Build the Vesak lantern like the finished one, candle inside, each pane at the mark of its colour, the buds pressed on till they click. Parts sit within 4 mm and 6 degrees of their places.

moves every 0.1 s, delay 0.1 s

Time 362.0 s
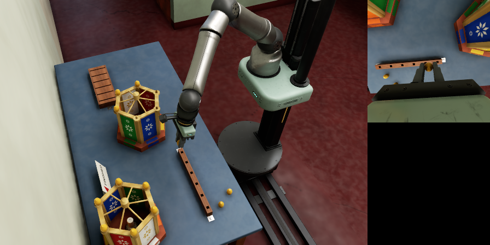C550 R494761450483598494466500594021e537661523

R480474558500501500500e507475544
R479475558500501500500
R477476558
R475477557
R473480556501501500500
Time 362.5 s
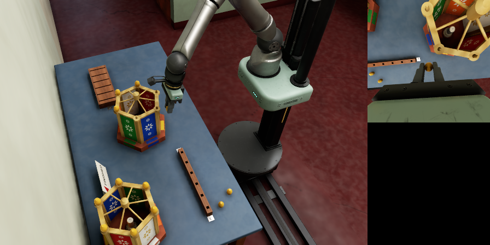C550 R482747482483598494467501594021e541647547

R473483554
R475492544e499499524
R480501532
R488509517
R496512506
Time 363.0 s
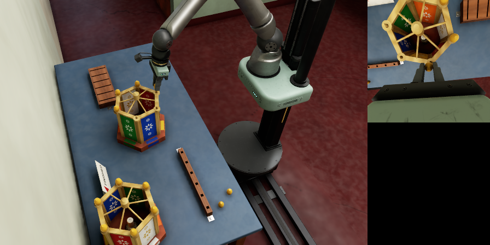C550 R469743507484598494468500595021e542645561

R500508501
R500503500
hold
hold
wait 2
R501502500
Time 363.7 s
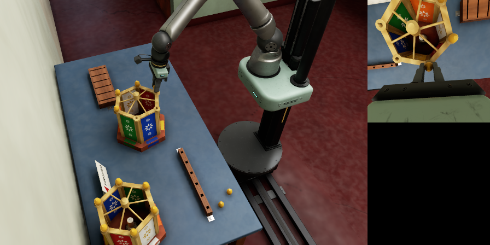C550 R469745507483598495468500595021e541646561

R501504500
R501505500
R500505500
R500505500
R500506500
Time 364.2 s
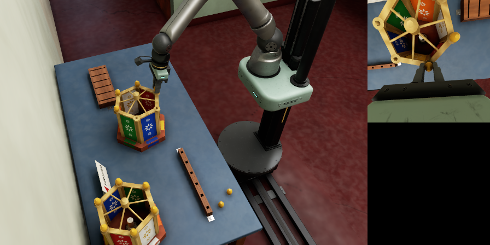C550 R470747507483598495468500595021e541646561

R500506500
R500505500
R500506500
R500508500
R500508500
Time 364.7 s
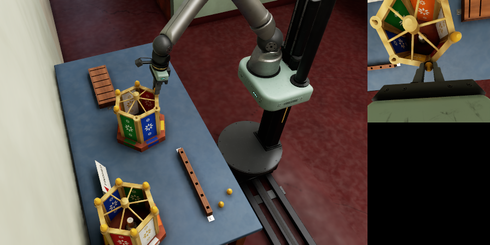C550 R469749507483598494468500595021e540647560

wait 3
R501504500
R501502500500501499513
R500501500
hold
hold
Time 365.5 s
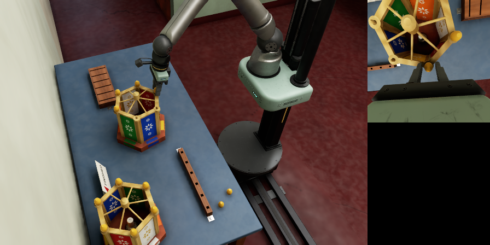C550 R470749507483598495469500595034e540647560

hold
hold
R500491500
R501481499
R503475497
R507475492500500499508
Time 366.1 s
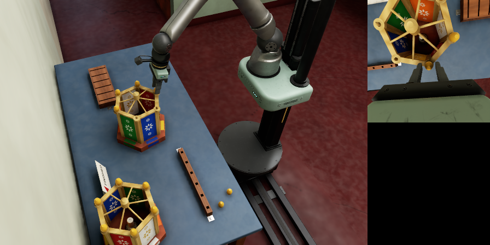C550 R470743506483598494469500595034e543645561

R518487480
R530503467500499499500
R538516459501499499500e502500482
R540524457501500498500
R540527456501500498500
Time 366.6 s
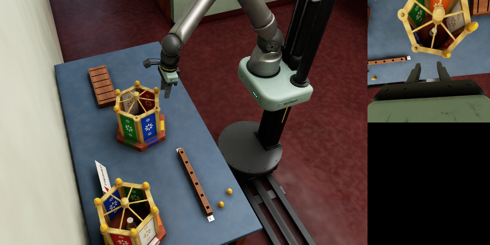C550 R484743491485599495468500595042e546644552

R540528455501499498500
R540529455500499497500
R538529455500500497500
R539529455501500497500
R538528454501499497500e493521463
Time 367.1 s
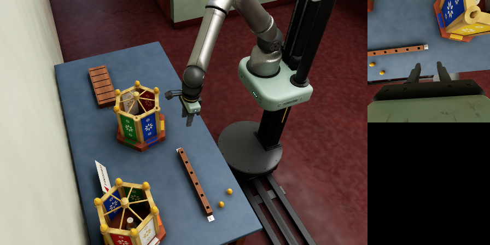C550 R506759466490599497468500595042e543651533

R537528453501499497500e494524462
R537527453501499497500e498525460
R537526452500499498500e501527459
R536526451500499498500
R535525450501499497500
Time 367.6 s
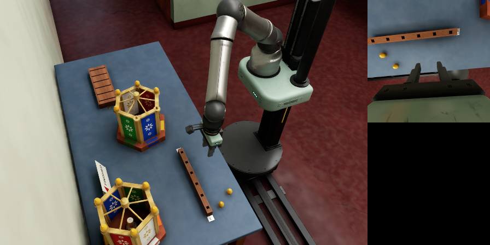C550 R525773442495600498466500594042e542662515

R534522450501499497500
R530519454500500498500
R525516460500500498500
R516512473
R508509486
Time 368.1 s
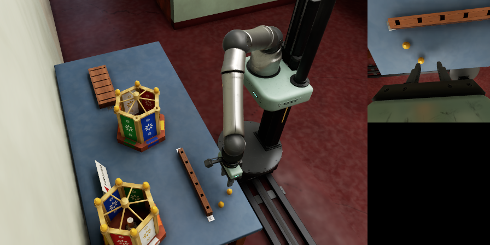C550 R543785414500600500465500594042e548683492

R503505495
R501502498
hold
hold
hold
R500507500
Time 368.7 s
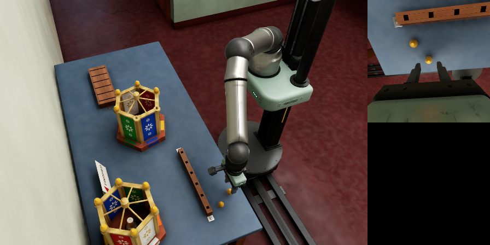C550 R544787412500600500465500594042e549684490

R500514500
R500520500e496513496
R501522500
R500519500
R500512500
